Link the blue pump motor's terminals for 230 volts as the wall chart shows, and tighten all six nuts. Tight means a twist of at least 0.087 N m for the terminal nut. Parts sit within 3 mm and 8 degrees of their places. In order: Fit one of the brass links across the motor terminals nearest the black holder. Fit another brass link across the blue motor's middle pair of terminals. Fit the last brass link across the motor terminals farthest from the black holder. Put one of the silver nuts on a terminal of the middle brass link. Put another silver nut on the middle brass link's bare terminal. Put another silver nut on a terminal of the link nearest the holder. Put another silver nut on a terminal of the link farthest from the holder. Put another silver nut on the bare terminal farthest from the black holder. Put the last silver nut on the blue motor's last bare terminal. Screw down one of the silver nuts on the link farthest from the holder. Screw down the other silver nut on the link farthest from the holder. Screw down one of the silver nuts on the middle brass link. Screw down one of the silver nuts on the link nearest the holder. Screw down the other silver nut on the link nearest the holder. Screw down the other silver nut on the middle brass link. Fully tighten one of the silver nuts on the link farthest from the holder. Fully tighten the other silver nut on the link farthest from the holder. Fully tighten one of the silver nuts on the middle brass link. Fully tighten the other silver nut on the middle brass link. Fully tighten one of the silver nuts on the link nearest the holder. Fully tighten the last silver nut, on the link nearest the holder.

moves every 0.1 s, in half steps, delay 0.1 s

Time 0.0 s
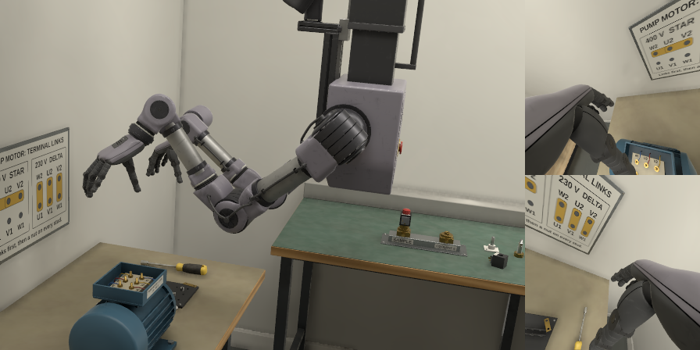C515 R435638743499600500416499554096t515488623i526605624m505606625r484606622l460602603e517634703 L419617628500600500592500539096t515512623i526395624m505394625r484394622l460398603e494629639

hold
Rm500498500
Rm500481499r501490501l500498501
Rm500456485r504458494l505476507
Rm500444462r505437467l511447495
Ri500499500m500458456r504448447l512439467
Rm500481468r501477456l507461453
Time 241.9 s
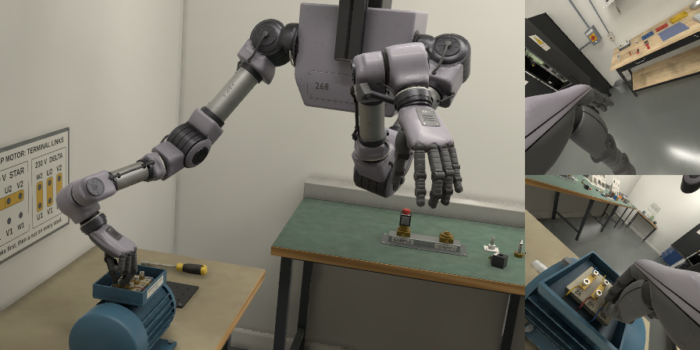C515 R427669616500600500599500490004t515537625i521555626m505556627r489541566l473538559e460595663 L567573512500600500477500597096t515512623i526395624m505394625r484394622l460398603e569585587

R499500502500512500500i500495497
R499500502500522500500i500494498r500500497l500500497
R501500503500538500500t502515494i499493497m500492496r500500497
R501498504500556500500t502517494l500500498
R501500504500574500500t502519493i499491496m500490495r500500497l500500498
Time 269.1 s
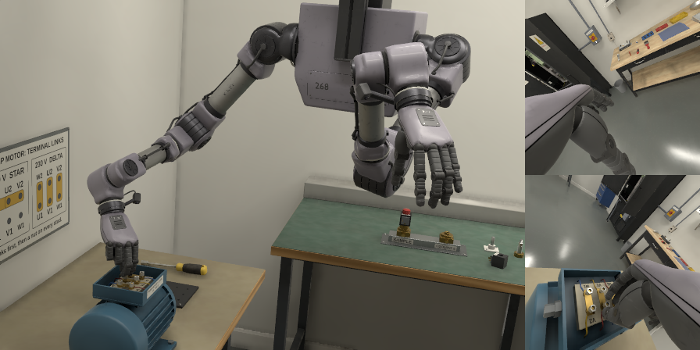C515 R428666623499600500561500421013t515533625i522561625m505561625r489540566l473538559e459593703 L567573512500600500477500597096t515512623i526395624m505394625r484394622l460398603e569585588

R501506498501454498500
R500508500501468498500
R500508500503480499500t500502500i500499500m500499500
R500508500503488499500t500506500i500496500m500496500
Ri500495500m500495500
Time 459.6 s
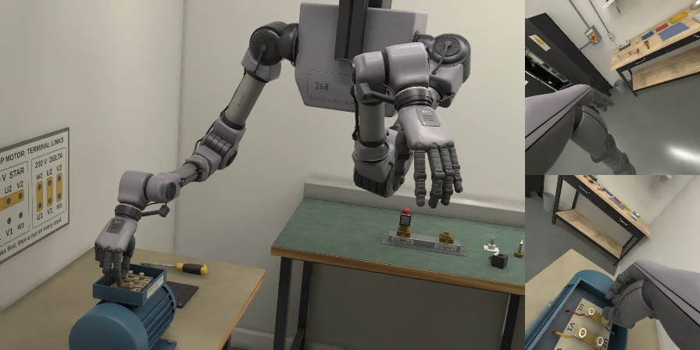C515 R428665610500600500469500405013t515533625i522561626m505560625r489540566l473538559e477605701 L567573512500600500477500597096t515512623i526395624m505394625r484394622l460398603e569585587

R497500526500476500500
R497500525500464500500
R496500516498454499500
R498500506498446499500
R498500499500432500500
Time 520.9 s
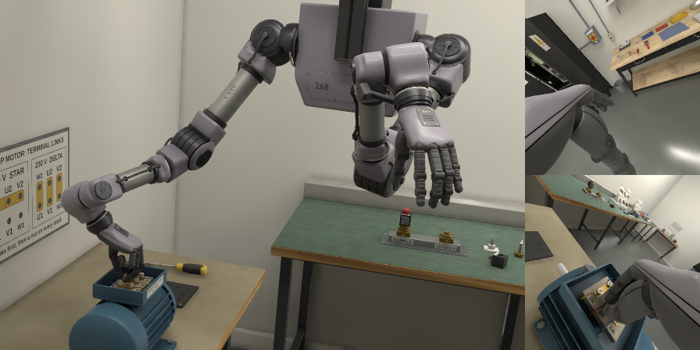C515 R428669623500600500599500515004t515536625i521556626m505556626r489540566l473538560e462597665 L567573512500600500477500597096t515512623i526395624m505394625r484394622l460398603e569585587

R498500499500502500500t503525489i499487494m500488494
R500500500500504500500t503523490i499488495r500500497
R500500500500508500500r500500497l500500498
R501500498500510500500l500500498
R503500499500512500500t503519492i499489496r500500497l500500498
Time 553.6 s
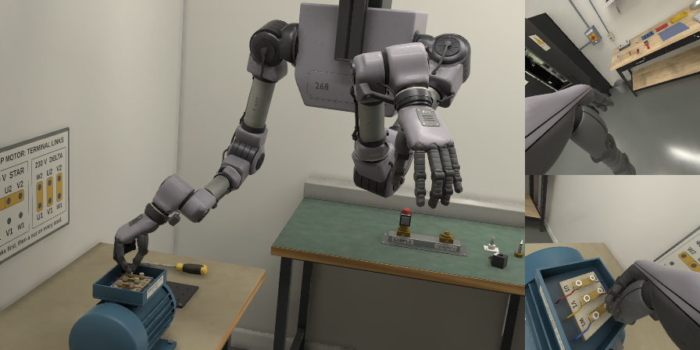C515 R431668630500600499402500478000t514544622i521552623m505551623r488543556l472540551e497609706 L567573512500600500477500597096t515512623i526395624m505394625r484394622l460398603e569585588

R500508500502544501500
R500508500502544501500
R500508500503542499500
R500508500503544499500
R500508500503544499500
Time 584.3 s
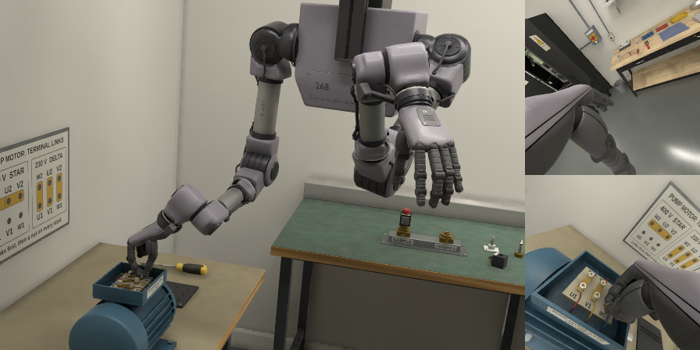C515 R438669628500600499403500526000t513539625i521554625m505554625r488543555l472540551e507613690 L568572512500600500477500597096t515512623i526395624m505394625r484394622l460398603e569585587

R498502506503518499500
R497502508503514499500t508528487
R497502508500510500500
hold
Rt506522492i499492497m500492496
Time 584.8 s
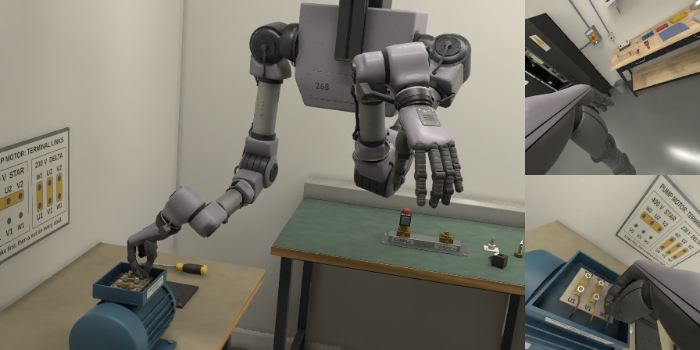C515 R438669627500600499407500537000t513539625i521554625m505554625r488543555l472540551e506613687 L568572512500600500477500597096t515512623i526395624m505394625r484394622l460398603e569585587

R499500504502502501500t502508498i500497499m500497499
R499500502t499500500i500501500m500501500
R499500502t500499500
R500500500m500501500
R500496500i500500499m500501500
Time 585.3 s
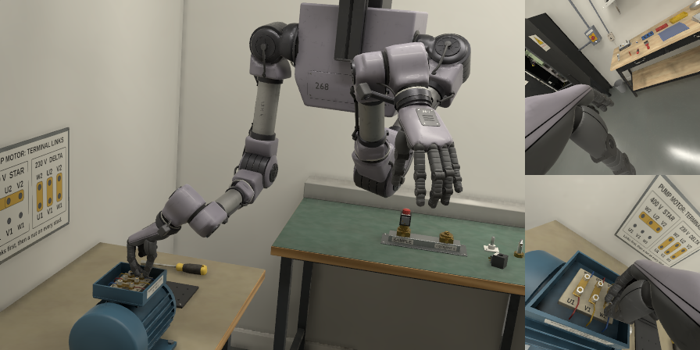C515 R438669628500600500407500538005t513536625i521556625m505555625r488543555l472540551e506613686 L567573512500600500477500597096t515512623i526395624m505394625r484394622l460398603e569585587

R500494500t500498500i500502500m500503500
R500490500t501495499i501506500m500507500r500499503l500499502
R499488504t502496499m500505500r500499505l501498505
R495488515t502498499i500503500m500502500r500499506l501497505
R489490526t501500500r500499506l500498506
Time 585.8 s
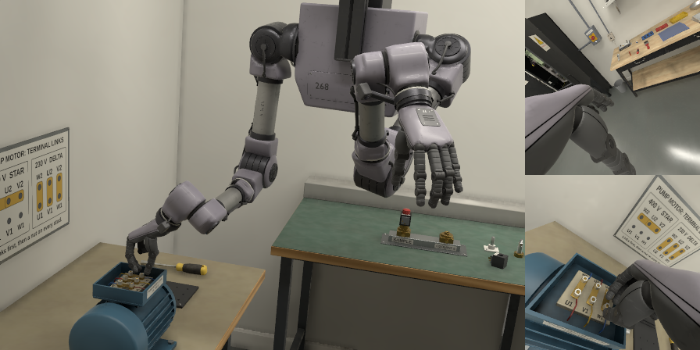C515 R438667628500600500408500538014t514532624i522561625m505561625r488542559l473539554e506613687 L567573512500600500477500597096t515512623i526395624m505394625r484394622l460398603e569585587

R486492531r500499505
R487496529r500499504l500500503
R491500518
hold
hold
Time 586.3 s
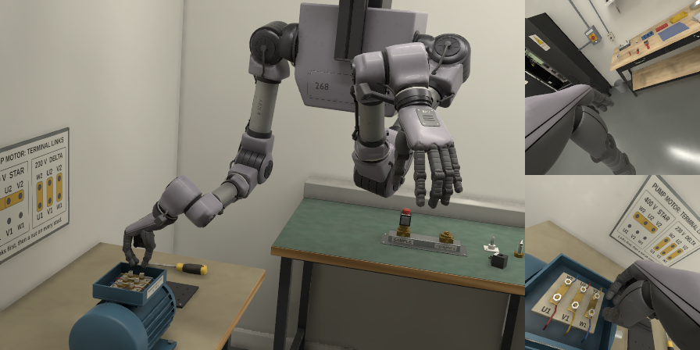C515 R435666635500600500408500538014t515532625i522561625m505561625r489540566l473537559e503612694 L567573512500600500477500597096t515512623i526395624m505394625r484394622l460398603e569585587

hold
R500474500
R502446501t500499500i500502500m500502500
R509432505496500505500t500495500i500505500m500506500
R517432511493500512500t500492500i501508500m500509500
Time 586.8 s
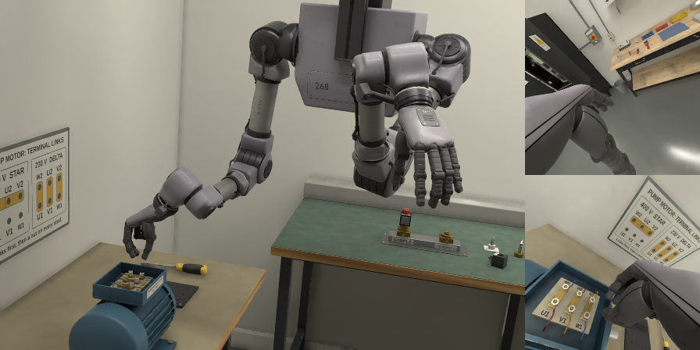C515 R435658635499600499408499538015t515532625i522562625m505561625r489540566l473537559e503612694 L567573512500600500477500597096t515512623i526395624m505394625r484394622l460398603e569585587

R530438517488500521500t500489500i501510500m500511500
R537440522483500528500t500489500i501511500m500511500
R540444525481500529500t500489500i501510500m500510500
R540444525481500529500
R539448523483500528500
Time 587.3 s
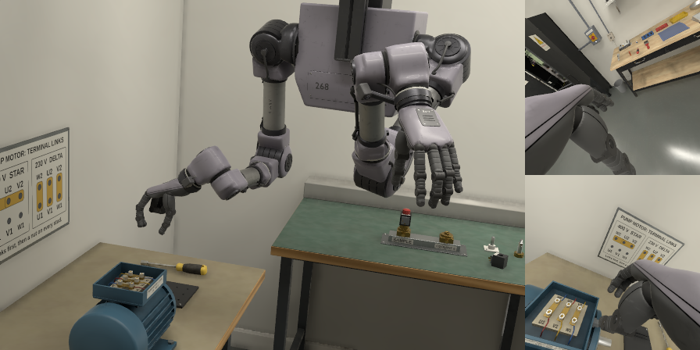C515 R443641639478596486409485539045t515517625i523577625m505577625r489540566l473537559e517610704 L568573512500600500477500597096t515512623i526395624m505394625r484394622l460398603e569585587

R533454521485500524500
R519474511490500516500i500501500
hold
hold
hold
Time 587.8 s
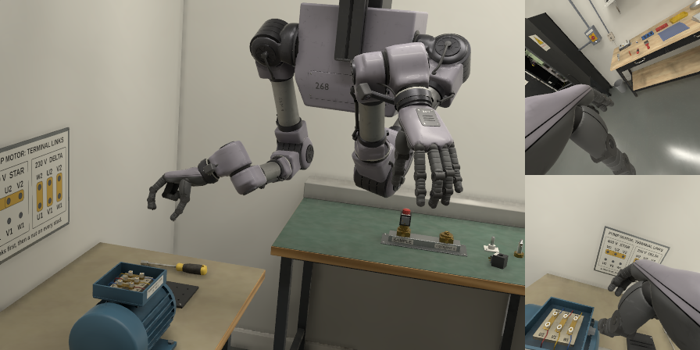C515 R448633643464591478412475541050t515514625i523579625m505579625r489540566l473537559e532605710 L568573512500600500477500597096t515512623i526395624m505394625r484394622l460398603e569585587

hold
hold
hold
hold
hold
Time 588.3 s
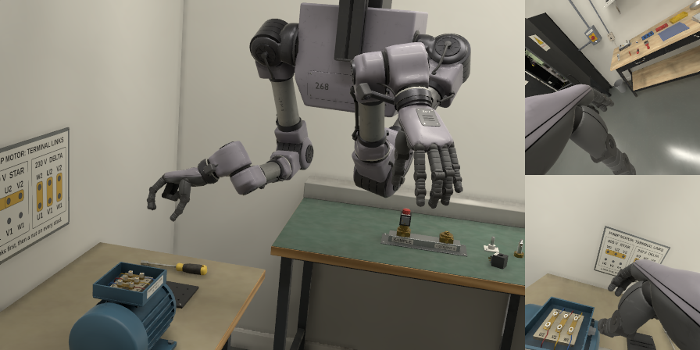C515 R448633643464591478412475541050t515514625i523579625m505579625r489540566l473537559e532605710 L567573512500600500477500597096t515512623i526395624m505394625r484394622l460398603e569585587

hold
hold
hold
hold
hold
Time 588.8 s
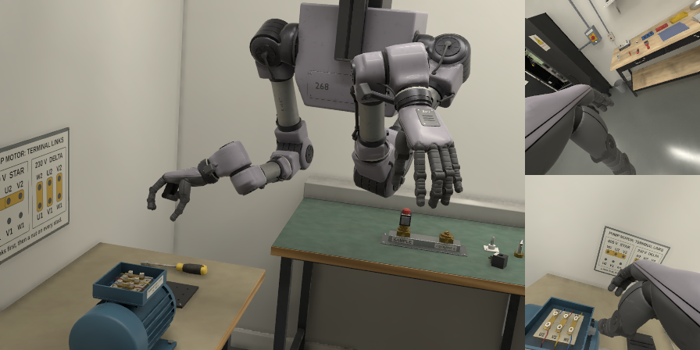C515 R448633643464591478412475541050t515514625i523579625m505579625r489540566l473537559e532605710 L567573512500600500477500597096t515512623i526395624m505394625r484394622l460398603e569585587

done
